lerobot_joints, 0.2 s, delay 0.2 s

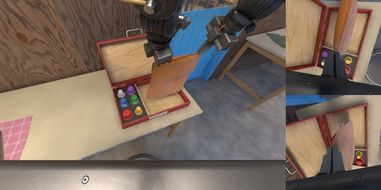R joints 126 45 -104 109 -71 14 47, 558 -259 414, 35 22 -91, -86 -32 -41, 2. L joints 133 -5 -102 105 -67 10 129, 486 -60 415, 46 -10 -88, -86 -31 -41, 2. Torso joints 793. Base. Head 0 54. Camera 122 0 679, 59 0 -81, 0 -100 0
{"right_j1.pos": 125.7, "right_j2.pos": 44.8, "right_j3.pos": -104.4, "right_j4.pos": 109.1, "right_j5.pos": -70.9, "right_j6.pos": 13.9, "right_j7.pos": 46.9, "right_grip.pos": 2, "left_j1.pos": 133.0, "left_j2.pos": -4.8, "left_j3.pos": -102.2, "left_j4.pos": 104.8, "left_j5.pos": -67.3, "left_j6.pos": 9.6, "left_j7.pos": 129.2, "left_grip.pos": 2, "t1.pos": 793.0, "forward.pos": 0.0, "left.pos": 0.0, "turn_left.pos": 0.0, "pan.pos": 0.0, "tilt.pos": 54.0}

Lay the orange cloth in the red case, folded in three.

{"right_j1.pos": 117.5, "right_j2.pos": 45.9, "right_j3.pos": -105.8, "right_j4.pos": 111.8, "right_j5.pos": -66.2, "right_j6.pos": 5.2, "right_j7.pos": 47.0, "right_grip.pos": 0, "left_j1.pos": 126.1, "left_j2.pos": -6.2, "left_j3.pos": -106.7, "left_j4.pos": 108.5, "left_j5.pos": -64.7, "left_j6.pos": 0.1, "left_j7.pos": 132.7, "left_grip.pos": 5, "t1.pos": 793.0, "forward.pos": 0.0, "left.pos": 0.0, "turn_left.pos": 0.0, "pan.pos": 0.0, "tilt.pos": 54.0}
